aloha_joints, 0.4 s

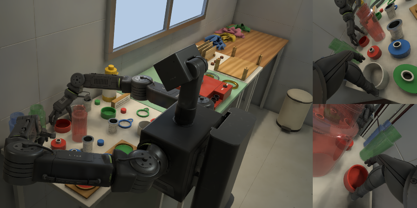R joints 83 16 -91 39 120 -62 -61, 664 -77 846, 0 0 -100, 27 96 0, 81, tips 12 -11 103, 20 89 104, 5 89 105, -9 34 55, -18 33 50. L joints 103 46 -115 97 104 -36 -11, 559 137 877, 0 0 -100, -57 82 0, 81, tips 13 11 103, 20 -89 104, 5 -90 105, -8 -34 56, -18 -33 50. Torso joints 635. Base. Camera -254 817 1736, 39 -77 -51, -85 -52 13
[1.796, 0.797, -2.012, 1.686, 1.821, -0.636, -0.199, 1.00, 0.013, 0.011, 0.103, 0.020, -0.089, 0.104, 0.005, -0.090, 0.105, -0.008, -0.034, 0.056, -0.018, -0.033, 0.050, 1.456, 0.273, -1.589, 0.688, 2.094, -1.076, -1.057, 1.00, 0.012, -0.011, 0.103, 0.020, 0.089, 0.104, 0.005, 0.089, 0.105, -0.009, 0.034, 0.055, -0.018, 0.033, 0.050, 0.635, 0.000, 0.000, 0.000]

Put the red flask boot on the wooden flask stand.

[1.796, 0.797, -2.012, 1.686, 1.821, -0.636, -0.199, 1.00, 0.013, 0.010, 0.103, 0.020, -0.089, 0.104, 0.005, -0.090, 0.105, -0.009, -0.034, 0.056, -0.018, -0.033, 0.050, 1.417, 0.255, -1.576, 0.649, 2.085, -1.061, -1.093, 0.79, 0.012, 0.002, 0.104, 0.020, 0.074, 0.105, 0.005, 0.076, 0.105, -0.009, 0.034, 0.055, -0.018, 0.033, 0.050, 0.635, 0.000, 0.000, 0.000]
